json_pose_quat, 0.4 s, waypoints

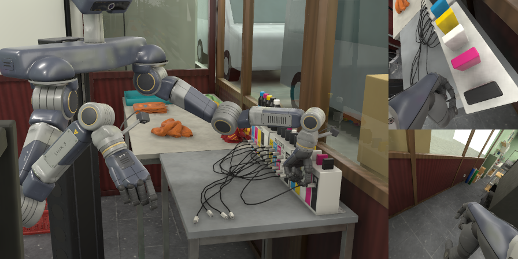R 446 -271 234, 11 24 -97, 91 -42 0, 36, tips 15 12 111, 15 82 113, 7 44 74, -10 40 66, -21 39 60. L 616 336 98, 31 -30 -90, 77 -47 43, 0, tips 15 -38 107, 19 -53 109, 6 -44 68, -10 -42 60, -21 -40 55. Base. Camera 1071 -1014 692, -53 80 -28, 83 55 0
{"right": {"position": [0.446, -0.271, 0.234], "rotation": [0.071, -0.837, -0.532, -0.111], "gripper": 0.036, "thumb": [0.015, 0.012, 0.111], "index": [0.015, 0.082, 0.113], "middle": [0.007, 0.044, 0.074], "ring": [-0.010, 0.040, 0.066], "little": [-0.021, 0.039, 0.060]}, "left": {"position": [0.616, 0.336, 0.098], "rotation": [0.213, 0.856, 0.467, 0.067], "gripper": 0.000, "thumb": [0.015, -0.038, 0.107], "index": [0.019, -0.053, 0.109], "middle": [0.006, -0.044, 0.068], "ring": [-0.010, -0.042, 0.060], "little": [-0.021, -0.040, 0.055]}, "base": [0.000, 0.000, 0.000]}

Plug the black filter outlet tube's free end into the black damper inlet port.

{"right": {"position": [0.447, -0.270, 0.234], "rotation": [0.070, -0.837, -0.532, -0.111], "middle": [0.006, 0.043, 0.074]}, "left": {"position": [0.622, 0.343, 0.098], "rotation": [0.208, 0.853, 0.471, 0.085], "thumb": [0.019, -0.052, 0.098], "index": [0.022, -0.039, 0.099], "ring": [-0.010, -0.042, 0.059], "little": [-0.021, -0.040, 0.054]}}
